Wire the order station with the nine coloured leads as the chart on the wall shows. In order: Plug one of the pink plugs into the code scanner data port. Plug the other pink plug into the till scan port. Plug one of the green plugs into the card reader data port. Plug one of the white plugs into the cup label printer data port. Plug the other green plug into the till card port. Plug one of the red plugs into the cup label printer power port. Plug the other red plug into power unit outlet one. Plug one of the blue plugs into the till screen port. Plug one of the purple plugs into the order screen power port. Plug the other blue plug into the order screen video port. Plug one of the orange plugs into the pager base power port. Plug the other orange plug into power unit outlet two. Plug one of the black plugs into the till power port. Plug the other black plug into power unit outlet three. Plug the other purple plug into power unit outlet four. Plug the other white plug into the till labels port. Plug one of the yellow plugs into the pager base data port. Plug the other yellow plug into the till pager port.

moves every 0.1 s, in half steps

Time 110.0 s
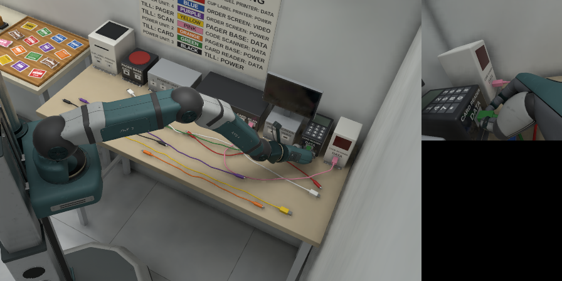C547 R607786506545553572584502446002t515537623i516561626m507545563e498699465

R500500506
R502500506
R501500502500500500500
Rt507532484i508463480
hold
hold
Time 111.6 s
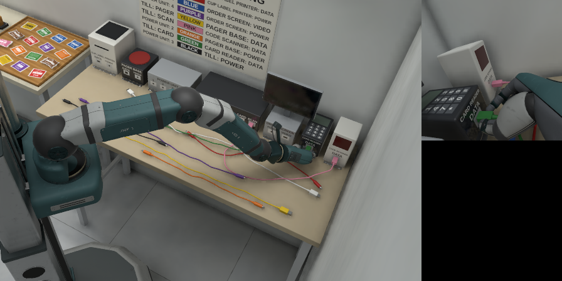C547 R607786505546553572584501446007t515533624i515564626m507545563e498699465

Ri500504499m500499506
Rm499498508
Rt500499501i500499500m499499505
Rm500501503
Rm500500502
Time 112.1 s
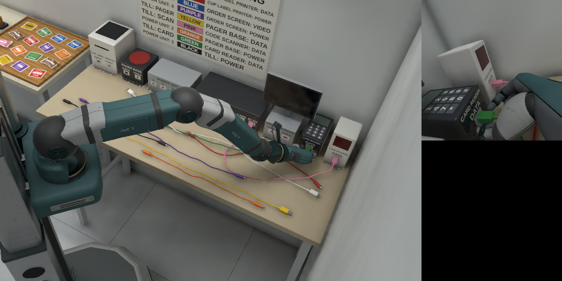C547 R607786506545553572584502446015t515526625i515568625m506544571e498699465

Rm500500502
Rm500500502
Rm500500502
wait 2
Rm500500501
R497498499
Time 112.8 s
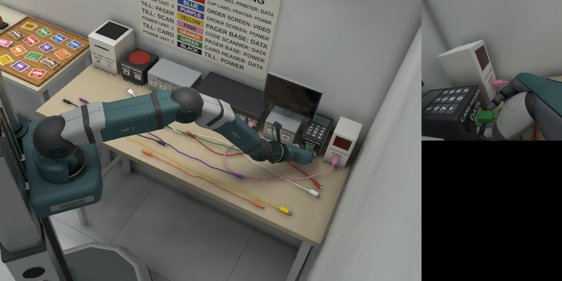C547 R607786506545553572584502446015t515526625i515568625m506544574e498699465

R492486495
R482470492
R466458500501498502500
R449454516499496503500
R433452537499492504500
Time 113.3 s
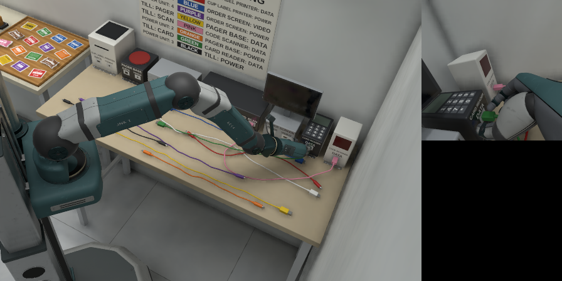C547 R598776506544553572585502447015t515526625i515568625m506544574e495686465

R422450554499488504500
R414454563498486505500
R410458569498484505500
R406464570498484505500
R404470571498484505500
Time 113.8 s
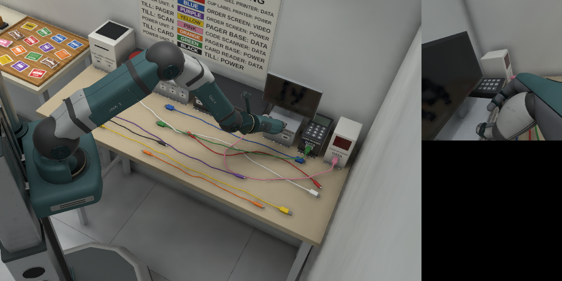C547 R577766521533556576590505457015t515526625i515568625m506544574e484667471

R402472571498482505500
R402472571498482505500
R402472571498482505500
R402472571498480505500
R401474572498480505500
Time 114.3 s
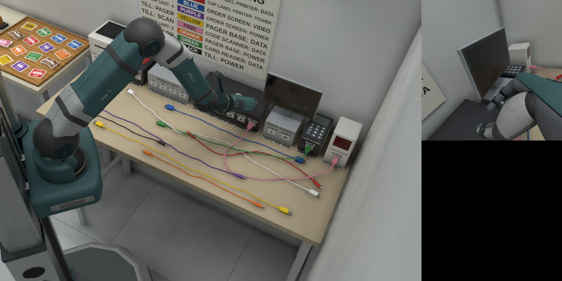C547 R549758540517559579596508473015t515526625i515568625m506544574e472655477

R401476574498480505500
R406482574498480505500
R410488575497480503500
R417496570497480503500
R427500563497482503500
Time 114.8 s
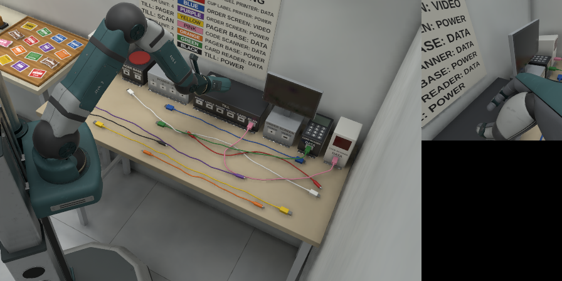C547 R527755557502561579599510489015t515526625i515568625m506544574e460649482

R440502551497486503500
R453502540499490503500
R473502525499494503500
hold
hold
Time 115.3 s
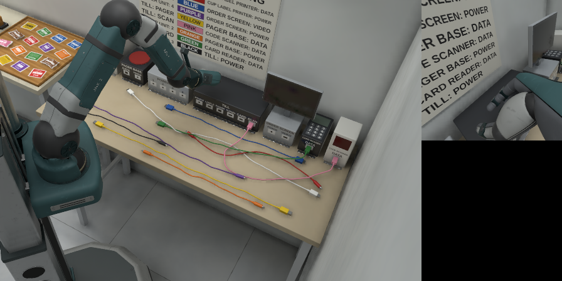C547 R517755565495563578599513497015t515526625i515568625m506544574e457649486

R500500500
B500500498
B500500490
B500500478
R501498497 B500500465
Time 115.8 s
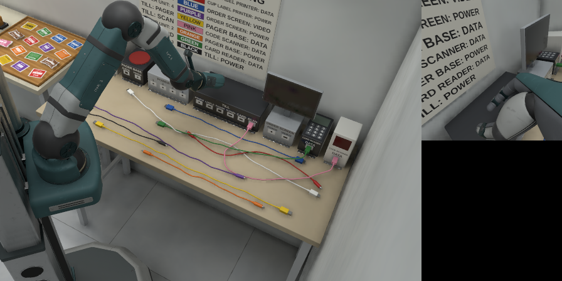C547 R523755560498563578599512492015t515526625i515568625m506544574e458649484

R503498497 B500500455
B500500447
B500500439
B500500432
R501500497 B500500427
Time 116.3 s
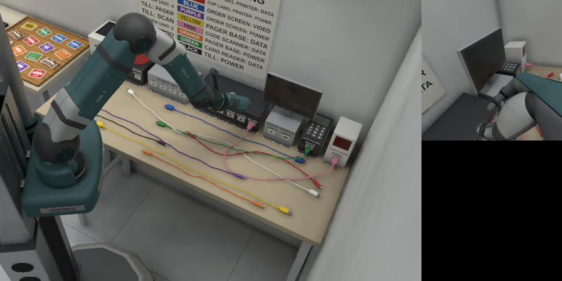C547 R547755530516563576595512470015t515526625i515568625m506544574e467649471

B500500424
B500500421
B500500421
B500500422
B500500425
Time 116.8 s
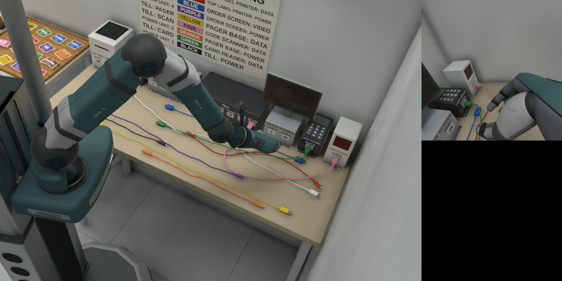C547 R568755483537563569582512444015t515526625i515568625m506544574e474649451

B500500429
B500500435
R500500500 B500500443
B500500452
B500500461
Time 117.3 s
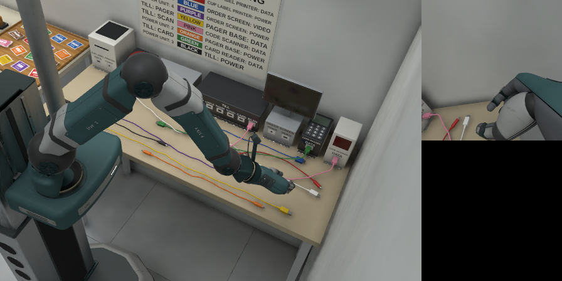C547 R575755446551563559568512428015t515526625i515568625m506544574e476649434

R500500500 B500500471
B500500483
R499500503
B496500499
B490500500
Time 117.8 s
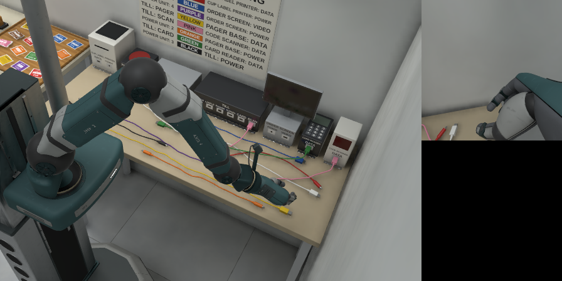C547 R574756439554563557565513425015t515526625i515568625m506544574e475649430

B483500500
B477500501
B471500500
B465500500
B459500500
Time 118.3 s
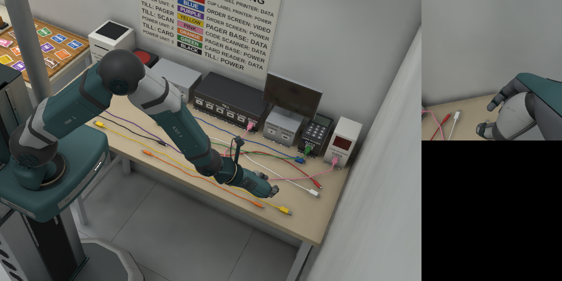C547 R562755445554563557565513425015t515526625i515568625m506544574e463649436

R498498501 B453500500
B448500499
B443500499
B440500499
B437500499
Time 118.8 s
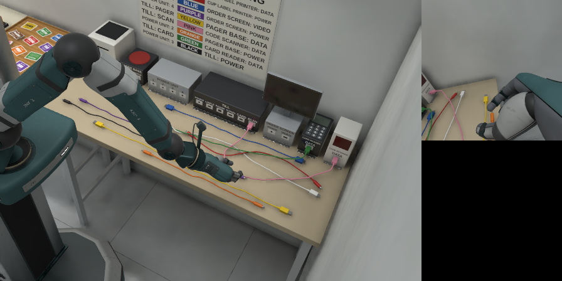C547 R537755458554563557565513425015t515526625i515568625m506544574e437649449

B433500499
B430500499
B429500499
B428500499
B427500499
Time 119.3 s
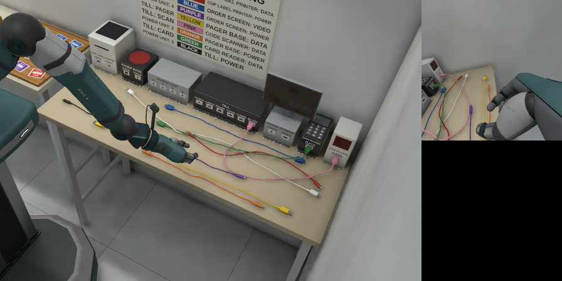C547 R503755474554562556564513425015t515526625i515568625m506544574e404649465

B426500499
B427500499
B428500499
B430500499
B432500499
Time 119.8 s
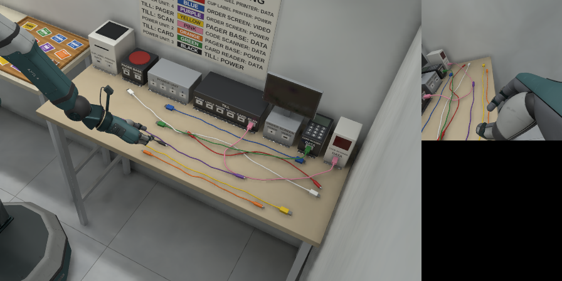C547 R465755493554562556564512424015t515526625i515568625m506544574e368649483

B435500500
B438500500
B443500499
B447500499
B452500499
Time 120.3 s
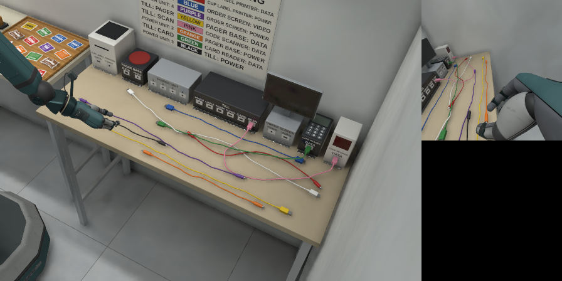C547 R439755506554562556564512424015t515526625i515568625m506544574e340649498

B457500500
B463500500
B469500500
B475500499
B481500500
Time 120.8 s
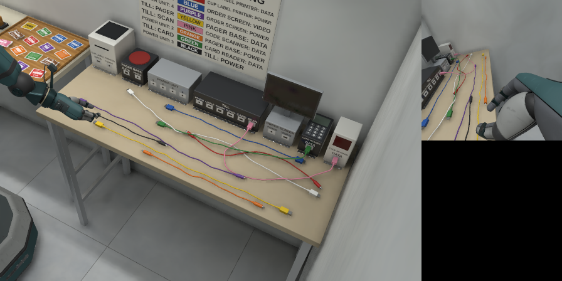C547 R421755515554562556564512424015t515526625i515568625m506544574e323649506

B488500500
B495500500
hold
hold
hold
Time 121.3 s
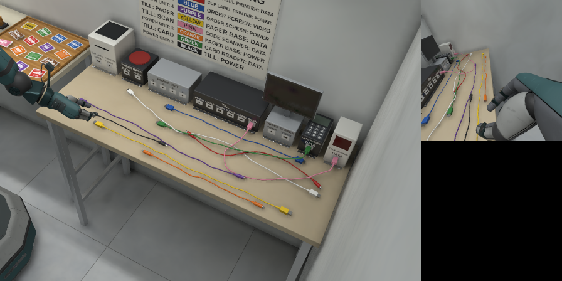C547 R419755515554563556564513424015t515526625i515568625m506544574e320649508

hold
R506504517490490502500t500499500i500501500
R515508535478478504500
R521516552469468507500
R525524563462460507500
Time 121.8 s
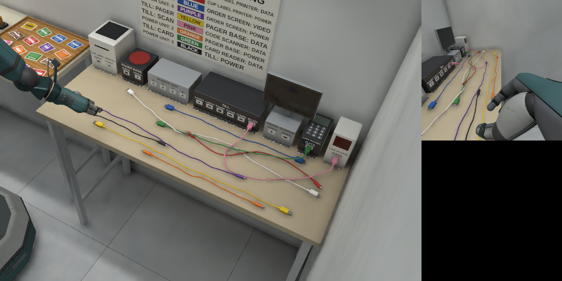C547 R422758524542574552576502436016t515525625i515568625m506544574e321651510

R528528571458456507500
R529528575457454505500
R528528577459452504500
R525528576459452504500
R525530576460452502500
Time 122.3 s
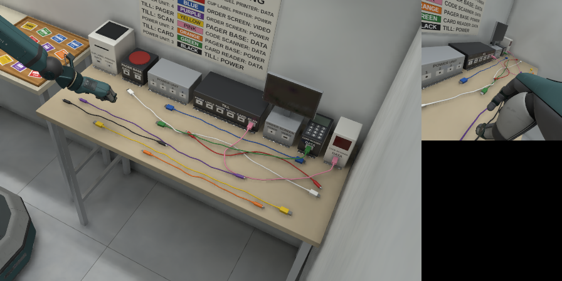C547 R429767543519593532597489477016t515525625i515568625m506544574e328660518

R526530578462452501500
R526530578462450501500
R523530577461450499500
R523532577463450498500
R523532577463450498500
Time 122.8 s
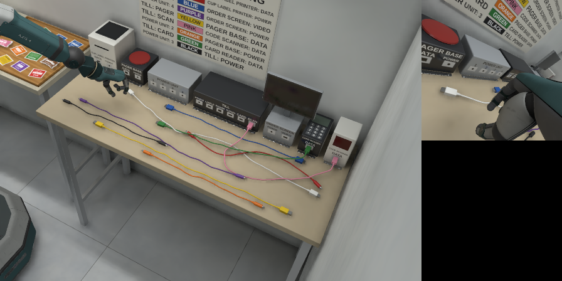C547 R436776562510600503596490527016t515525625i515568625m506544574e334673528

R522532577465450498500
R520532572467452497500
R515532558473458495500
R509532543480468497500
R504518524489484498500
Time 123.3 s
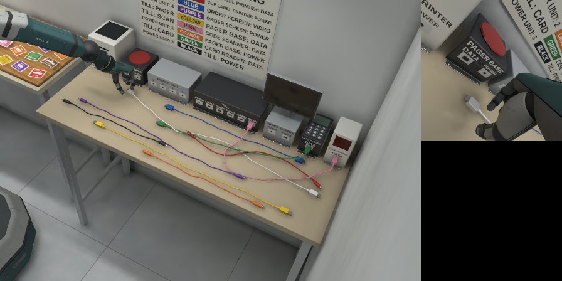C547 R440785577514597481579500562016t515525625i515568625m506544574e338692537

hold
hold
R498500501500500500500
R498500501500500500500
R501502502
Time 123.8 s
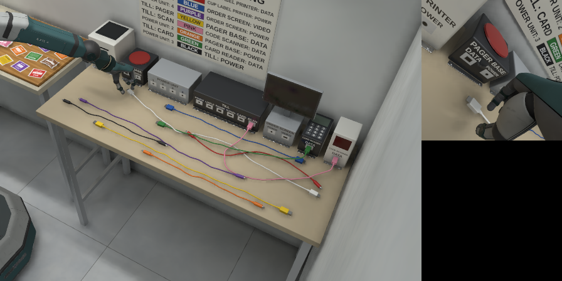C547 R440785577515597481578500562016t515525625i515568625m506544574e338693538

R505504513499496498500
R506510523497492497500
R507520525497490497500
R505524519497492497500
R502524510
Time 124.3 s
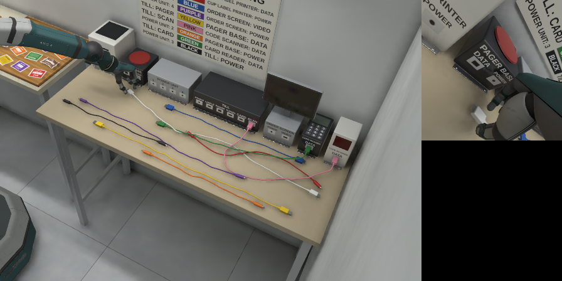C547 R442789582518596479574501567016t515525625i515568625m506544574e339700540

R501522504
R501518502
R500514500
R500506500
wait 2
Rt501506500i500495500
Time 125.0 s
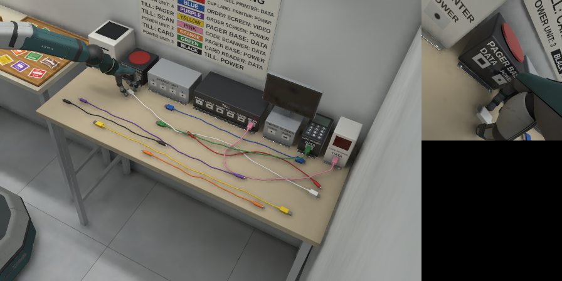C547 R442792582519596479574500567016t515525625i515568625m506544574e339704540

Rt500506500
Rt500507500
Rt500506500i500495500
Rt501506500i500495500
Rt501506499i500495500
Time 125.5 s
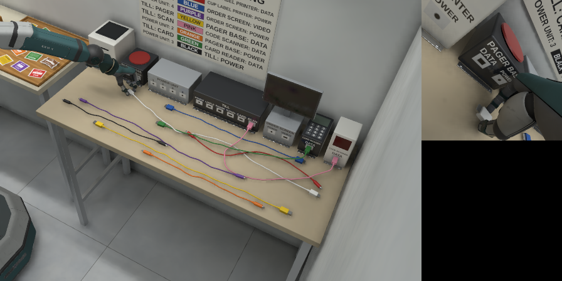C547 R442792582519596480574500567007t514531625i515563626m506544574e339704540

Ri501494500
Rt501505498i501495498m500500499
R499504498506508504500i501495498m500500497
R501502496515524512500
R502498495521536518500m500500497
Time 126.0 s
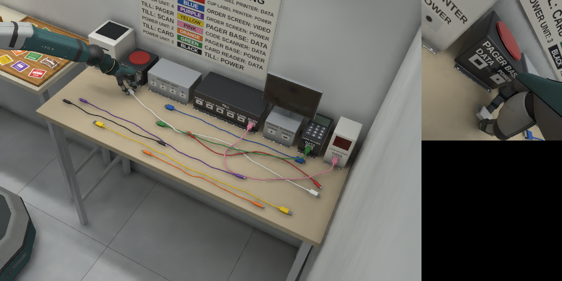C547 R442792582514598483579499561005t514533624i515562626m506544572e339705540

R504498494525540516500m500500497
R504500494526540514500
R502500493526540512500
R500500494527540509500
R500500494529540509500
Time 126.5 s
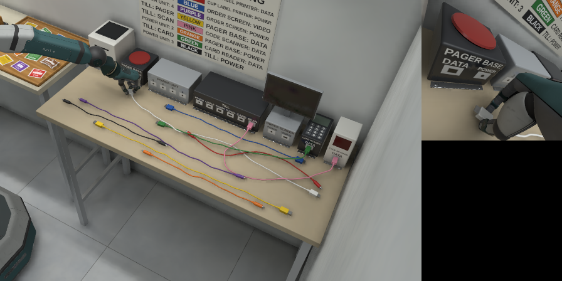C547 R442792582499600506596500528005t514533624i516561625m507544569e340706538

R500500494530540506500
R500502494529538504500
R499502492530538502500
R497502492532536499500
R495502493535536496500
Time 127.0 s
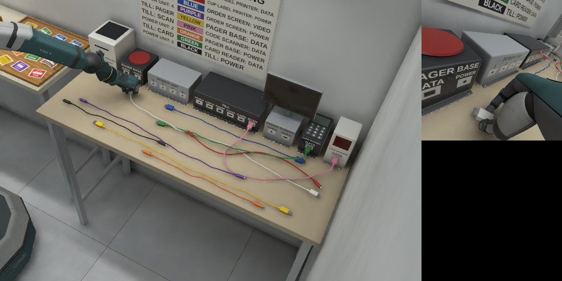C547 R442792581503594534600500492005t514533624i516561625m507544569e340699537

R496504495536534493500
R496504495535532492500
R499506496537530491500
R499506498538526488500
R502508499539524484500
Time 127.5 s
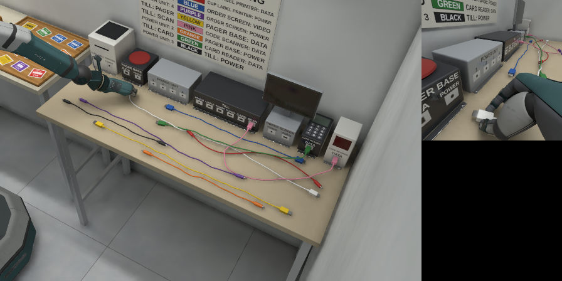C547 R442792581521578558594500465005t514533624i516562626m507544569e339696536

R503510501540522481500
R503510501541518479500
R501510502542516476500
R501510502542512476500
R501508502534508481500
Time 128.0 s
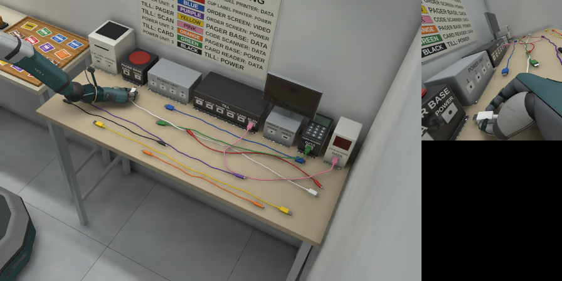C547 R443793582547542578586500448005t515533624i516562626m507544569e340706536

R503504501516504490500
hold
hold
hold
hold
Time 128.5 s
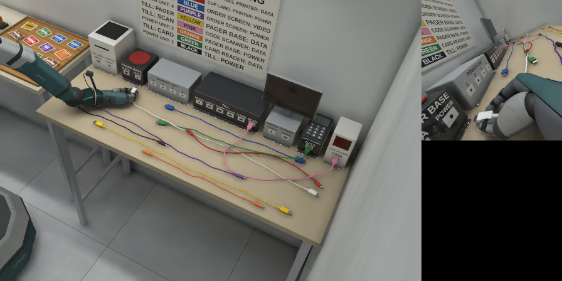C547 R444793583550535580585500447005t515533624i516562626m507544569e340709537

Rt501505499m500500499
Rt501506499i501494499
R498496501m500500498
R498490501i501494498
R500482500t501506499i501493498
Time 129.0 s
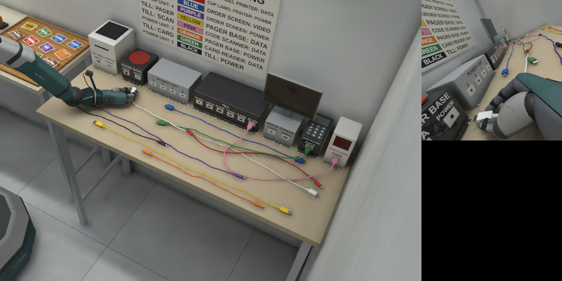C547 R444792583549535580585500447004t515534624i516562626m507544567e340709537

R500476500
R500474500
R500474500
R500482500
hold
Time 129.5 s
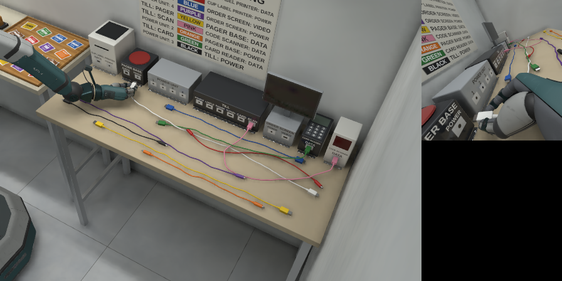C547 R444787583550535580585500447004t514534625i516561626m507544567e340703537

hold
hold
hold
hold
hold
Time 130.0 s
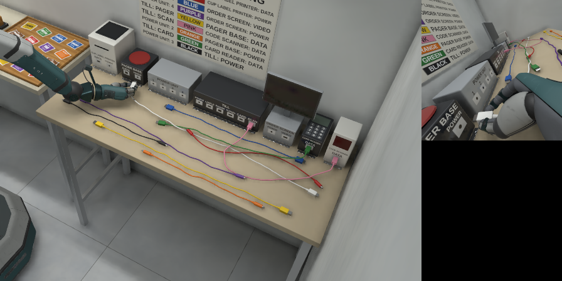C547 R444786583549535580585500447004t514534625i516561626m507544567e340703537

R490490495499500504500
R475480490500502511500
R455480482499502520500t501507498m500500499
R440486475499504526500
R429488475498504530500t502508498i501492498m500500498
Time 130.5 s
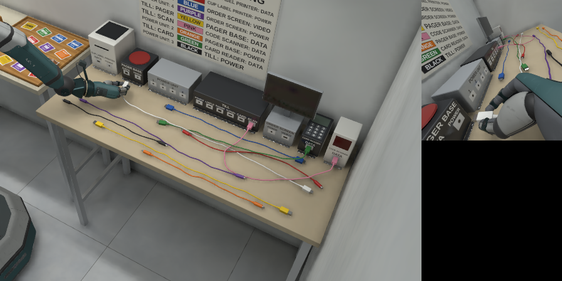C547 R435783579546541579583511446004t514534625i516561626m507544566e338689536

R423488477497502533500t502509497i501491497
R421488488495502534500t502510497i501489497m500501498
R420488503495500534500t501511496i501488496m500501498
R423488522495498534500t501513496
R425486534494496532500i502488496
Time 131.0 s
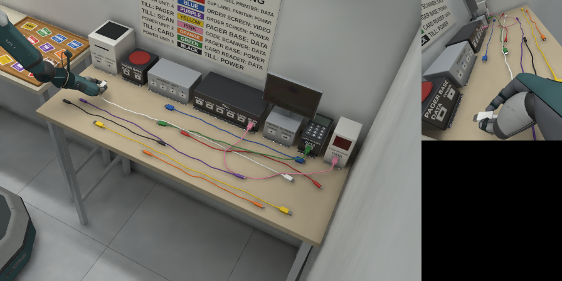C547 R414780577533555577576533444004t514534624i515561626m507545564e330669535

R427486539493494532500m500500499
R428486543493494532500
R429486545492494531500
R428486543490494531500
R428486543489492529500
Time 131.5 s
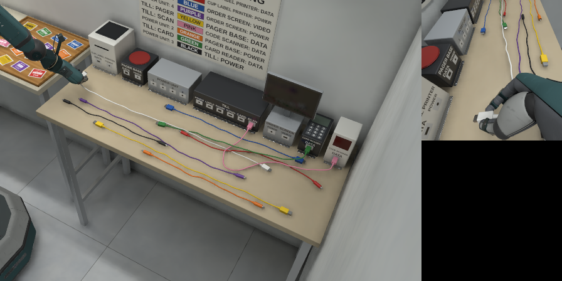C547 R396777586514565574568548445004t514534624i516561626m507545563e320658539

R429486545489492529500
R431488544487494530500
R433488543487494528500
R441488538487494524500
R451492530490494519500
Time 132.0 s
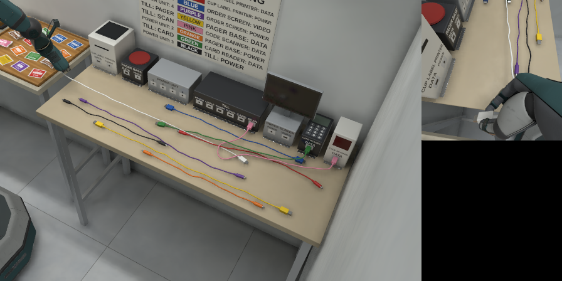C547 R376774598490574566556559442004t514534624i516561626m507545563e313654545

R471496519493496511500t502511497i501489497
Rt502508498i501492498
Rt502506498i501494498m500500501
Rt502507498i501493498m500499502
hold
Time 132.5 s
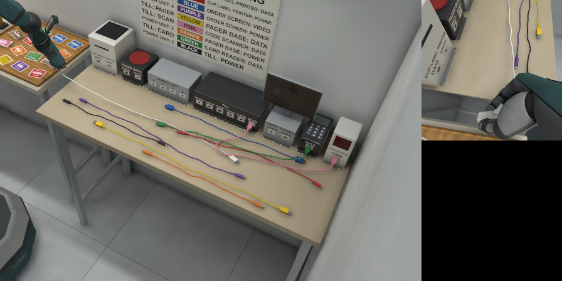C547 R372774600485576564554560441005t514534624i516562626m507545564e312653546

Rm500499502
R504496494498502505500
R510494486493504511500
R519504476487506517500
R526518467485508523500
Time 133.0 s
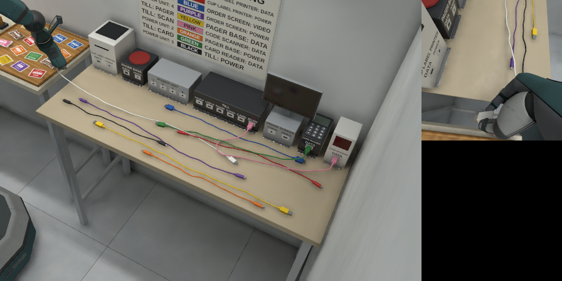C547 R374774597481578560548560437004t515534624i515562626m507544565e314655546

R528526465485508523500
R523524468488508519500
R514514480491504512500
R504506492
hold
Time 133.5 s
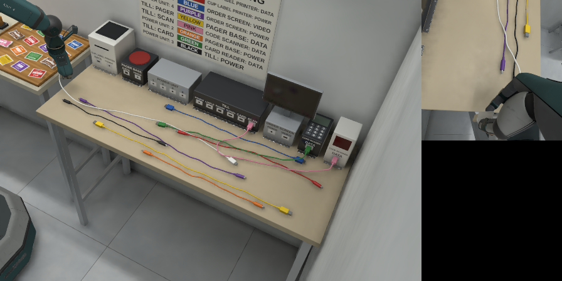C547 R378779590473580554536560429004t515534624i515562626m507544565e320663545

hold
R500498500
hold
R502500499
R504500499 B498500500
R505500496 B496500500
